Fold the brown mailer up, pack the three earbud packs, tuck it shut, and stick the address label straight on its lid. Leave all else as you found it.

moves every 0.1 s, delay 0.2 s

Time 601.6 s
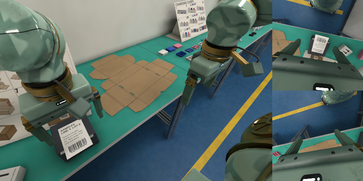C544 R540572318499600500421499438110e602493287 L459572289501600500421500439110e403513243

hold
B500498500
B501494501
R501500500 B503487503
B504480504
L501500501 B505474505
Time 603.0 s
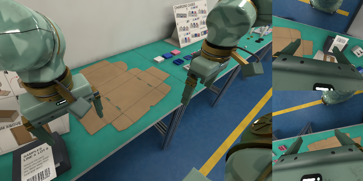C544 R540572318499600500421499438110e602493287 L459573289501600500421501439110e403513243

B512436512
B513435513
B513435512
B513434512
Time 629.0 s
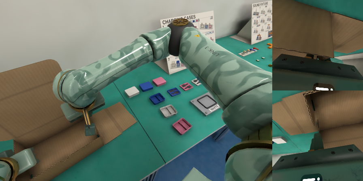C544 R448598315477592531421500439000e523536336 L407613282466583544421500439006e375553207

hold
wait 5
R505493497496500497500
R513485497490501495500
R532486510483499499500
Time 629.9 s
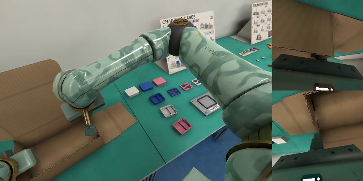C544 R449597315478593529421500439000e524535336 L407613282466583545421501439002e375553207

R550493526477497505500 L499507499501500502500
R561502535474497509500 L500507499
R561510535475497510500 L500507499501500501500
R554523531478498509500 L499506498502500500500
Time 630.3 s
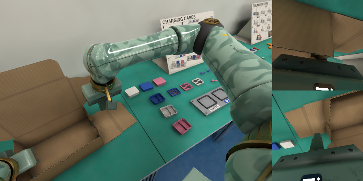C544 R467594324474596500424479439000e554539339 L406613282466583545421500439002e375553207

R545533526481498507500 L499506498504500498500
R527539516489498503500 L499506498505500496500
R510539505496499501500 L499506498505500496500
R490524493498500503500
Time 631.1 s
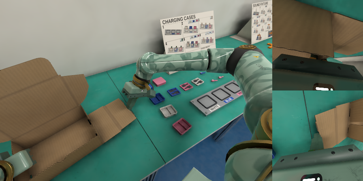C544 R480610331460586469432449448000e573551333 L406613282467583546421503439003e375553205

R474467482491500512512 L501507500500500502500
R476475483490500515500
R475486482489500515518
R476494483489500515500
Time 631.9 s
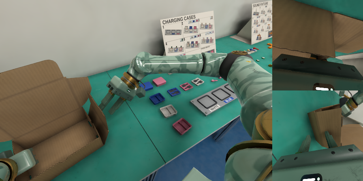C544 R461595317434556450455417466049e569558333 L406613282466583545421500439002e375553207

R479502485502500499500
R481502487506499492500
R484502490511499485496
R489503493516500478500
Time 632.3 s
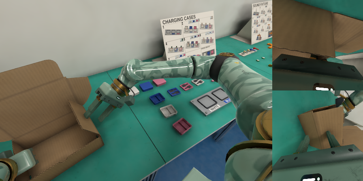C544 R452596310436559451453419464059e561557336 L406613282466583545421500439003e375553206

R493506496521500472496
R495509501527501471500
R495511506532502473496
R496512510534504479500
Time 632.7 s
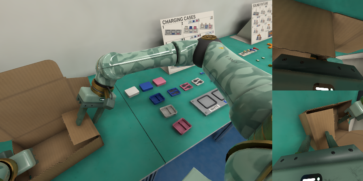C544 R448598307462589473430454445050e540542339 L406613282466583545421500439003e375553207

R496513512533504486492
R497515513528504495500
R498518513523503502490
R500519513518501507500
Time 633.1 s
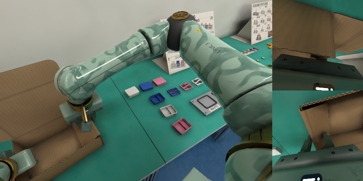C544 R446604311481596518421496439039e519530335 L406613282466583545421500439002e376553207

R501518511514500508495
R504512509509500506500
R507511508505500502481
R509512509
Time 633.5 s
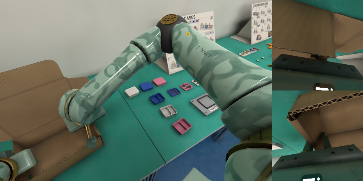C543 R446609314470588537421498439027e517533334 L406613283466583545421500439002e375553208

R510513510
R509514509
R507514507
R505511506
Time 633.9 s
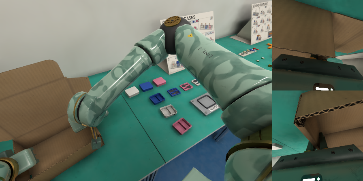C543 R447610315468587538421497438010e520534335 L407613282466583545421500439003e376553208

R505511505
R505513505
R505513505e495503498
R506513505
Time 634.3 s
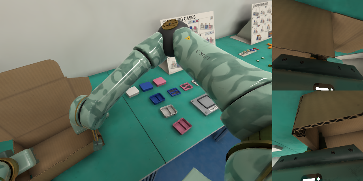C543 R447612315468587538421498438010e519536335 L407613282466583545421500439002e376553208

R505513505
R505513505
hold
hold
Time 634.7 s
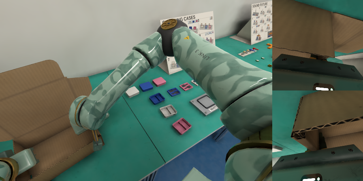C543 R447613315469587538421498438010e518535335 L406614283466583545421500439002e375553208

R505511505501501498495 L501507500501500501538
R503506504501501498495
R501501503502501499495 L501503499
R501500503 L503487494498500499500e498488499
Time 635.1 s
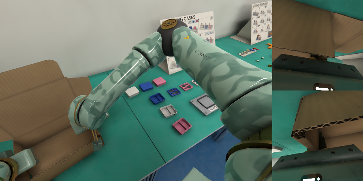C544 R447613315469588537421499438009e518535335 L407614282466583544421500439035e376553207

R501500503 L505468489495500497500e496473498
L503454490491500494500
R504500502 L501454491488500490470
R519501506 L505470490491501486500
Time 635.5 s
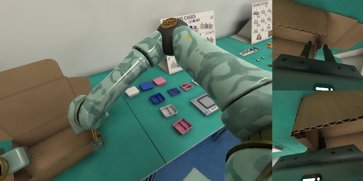C544 R447612315469587538421499439009e518534334 L408602278471588538421500439040e374543206

R536502510 L511488489496502484467
R546502512501500498500 L514498488498503483500
R547502512 L514502487499503483500
R546502512 L513504487499502483500
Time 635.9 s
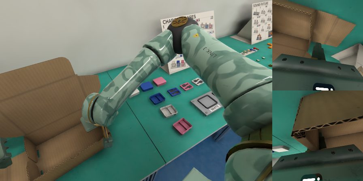C544 R457613318470587538420499439009e525534336 L411594275489595530420510441000e373538201

R546502512 L513506487499502483500
R547503512501499499500e552501498 L514508488499503482500
R544503511e552507494 L513510489499503484500
R527503507 L508507493499501490500
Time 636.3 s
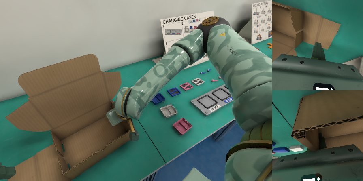C544 R476613324470587538420499439009e547535339 L416596269514595529423529443000e372542192

R511503503
R502503502501500499500 L500501500500500499500
hold
hold
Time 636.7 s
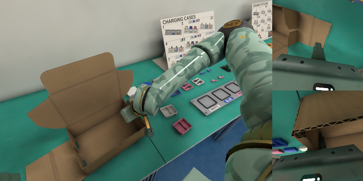C544 R485613327470587538421499439009e562536337 L419599267527592528426538445000e372546187

R502503499500501501500 L490512492499502496500
R503503498498501503500 L482526486498503491500
R502503497497501505500 L485536487
R502502498497500505500 L495537495500501497500
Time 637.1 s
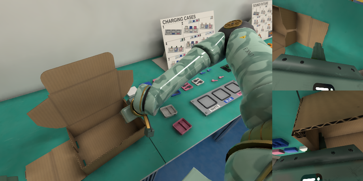C544 R485613327469587537420497440009e563537337 L415604264533591527428542446000e373549181

R502503498 L511523507502500497500
R501503499501500500500 L523504516504500495500
R501503499504500496500 L524485518505500494500
R498503497504499495500 L526472519506500492500
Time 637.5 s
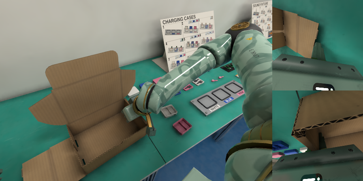C544 R486613327467588536420494441009e566537336 L417614266538588528430547447000e373554182

R496503497502499499500 L526467520507499490500
R498503498502500499500 L525467518509500488512
L523475516511500486500
L524485517512500484529
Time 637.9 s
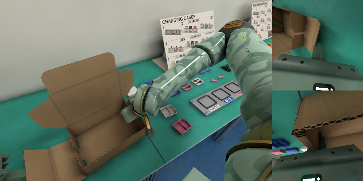C544 R486613326471588538420499440009e562537337 L427601273549579536437561453001e373554186

L523493517511500485500
L522497517510500486518
L523500517508500489500
L523502516505499493511
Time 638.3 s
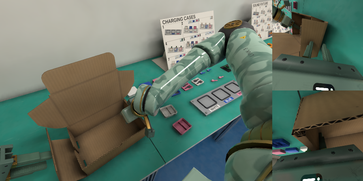C544 R486613326471588538420499440009e562537337 L437597280564560548452580464048e374561187

L523503516
R499503500 L522502516499500502500e502499527
L518502514494501509500
L514502511489500515494
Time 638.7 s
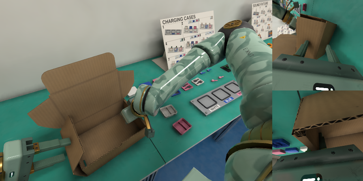C544 R486613326471588538420499440009e562537337 L446597287567554550457584467059e376565195

L510504508484500522500
L506506505480500528497
L502509505481499535500
L498510507485498538495
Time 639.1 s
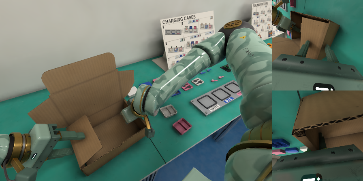C544 R486613326471588538420499440009e562537337 L451599291547581534435558451051e378551217

L495513508491496538500
L494514509497495534491
L492517508504496527500
L491520509510497520490
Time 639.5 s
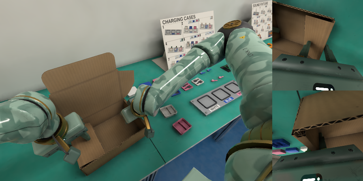C544 R486613326471588538419499441009e561537338 L449604293496598520419509442039e394532241

L490521506513499514500
R498503500502499499515 L492520505514500510492
R498500500 L493515501509500506500
R498498500501499500492 L494512498504499503490
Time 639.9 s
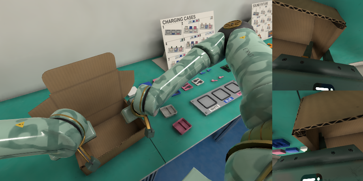C544 R486613326471588538420499440017e561537338 L446610295473590536420500440028e401531247

R499498501 L492510496500499502490
R499498500501500500500 L492511496499499501490
L492512496498499501490
R499500500 L493513496497499502490
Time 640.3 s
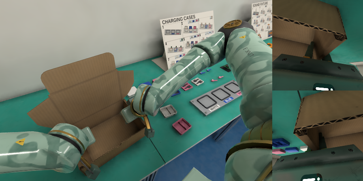C544 R485612326471588538420500440010e561536338 L445611295473587541419503441024e399532246

R499503500 L493516497496498503490
R499506500 L493519497496498503490
R499509500 L493522497
R500511500 L494523497496499501490
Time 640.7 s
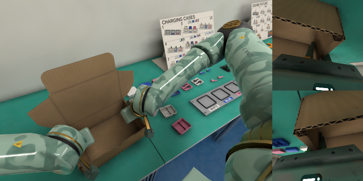C543 R485613327470587539420499440010e560537338 L444611295472587542420503441021e399532246

R499511500 L495518498497499501491
R499512500 L495517498
R500512502503500497500 L494518497496499504500
R501513503505500495506 L493519497494499505500
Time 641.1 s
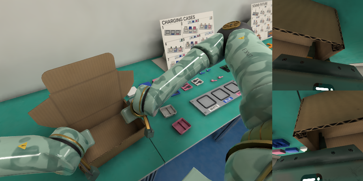C543 R485613327471588538420499440010e560537338 L444614295472587541420502440015e399534247

R501512503505500496500 L493519496495499505500
L493518497496498504510
hold
R499510502 L494515499
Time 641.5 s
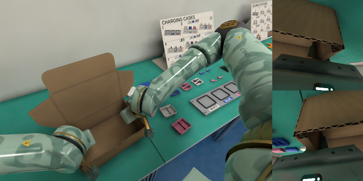C543 R486614327474588539421504439016e559537339 L443614294470588538419498441022e400534248

R498503501502502503500 L496506501502499502491
R496494500500502505518 L497497502504499499509
R496486500 L497489502504499500500
R496481500 L498484502
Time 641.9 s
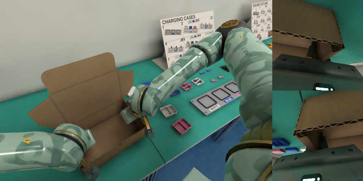C544 R486612325473589537420501440034e561536337 L444613293472589536420499440028e400533246

R499488499 L501488501
R500495500501500501500
hold
hold
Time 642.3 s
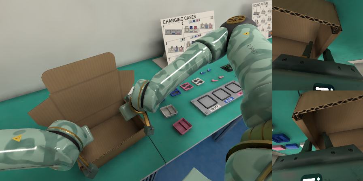C544 R485607325471587539420500440034e561534337 L444609294471588538420500440034e400530246

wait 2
L500504499500501500474
L500508499500502500500
L499509499
L498509499
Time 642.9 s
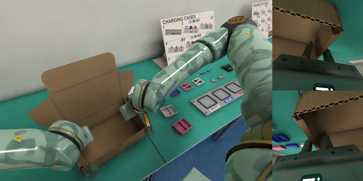C544 R485607326471587539420500440034e562534337 L444610294471588539420500440024e400530246

R500501500 L499509499
L499508500
L499508500
L499508500500501500500
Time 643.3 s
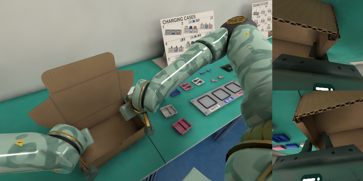C544 R485608326471587539420500440034e562534337 L444612294471587539419500441010e400532246

L499509499
L499511499
L499512499
L499513499
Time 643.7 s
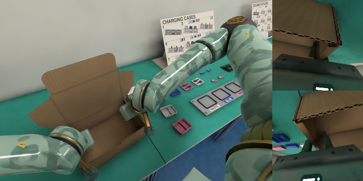C544 R485608326471587539420500440034e561534337 L444614294472588539419501441010e399534246

L499513499
L498513500
L498513500
hold
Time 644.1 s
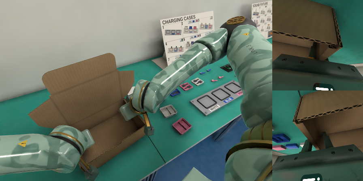C544 R485608326471587539420500440034e561535338 L444614294473588538419501441010e399534246

hold
hold
R504485497497501498500e505485498 L498505501502500503506
R507470493495501497500 L499497501502500503525
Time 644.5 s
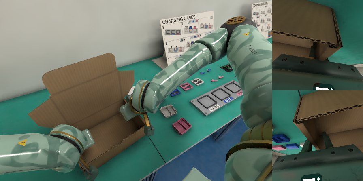C544 R485608326471587539420500440034e561535338 L444615294473589537419501441009e399534246

R508462490494501496500 L499487502
R508461492493500495500 L500479501
R513465501488500490500 L503472496499500499500
R520471507482500486500 L505467492496499497500
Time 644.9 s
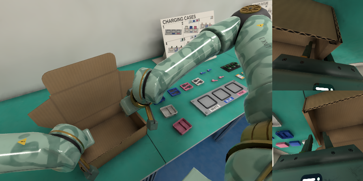C544 R488598323475590535419500441034e565527335 L444612294472588538419500441034e400532246

R530480501480500485500 L507464491495499496500
R539487491482500487500 L504464489495501496540
R542493485486498492500 L485474479494504495540
R538496484490498496500 L464487469492507495540
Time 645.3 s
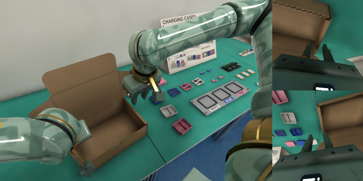C544 R497586324492599515420502440034e572520331 L446599291475591534420500440034e399522243

R523498489495498498500 L453494464492508494540
R508500495 L451496464493508495500
L450498465493508495500
L450499465493507496500
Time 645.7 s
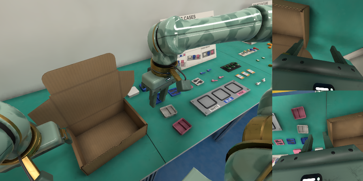C544 R511583320499600501421500438034e585524327 L434591280485595527415501448108e385519225

L450499465493507496500
L450499465494507497500
L449500465494507497500
L449501465494507497500
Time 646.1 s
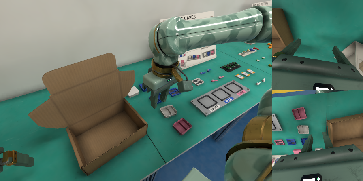C544 R512584320500600501421500438034e585524327 L413590266494598520409503458110e374525197

L448501466495507498500
L448501466495507498500
L449501466495506498500
L449501466496506499500
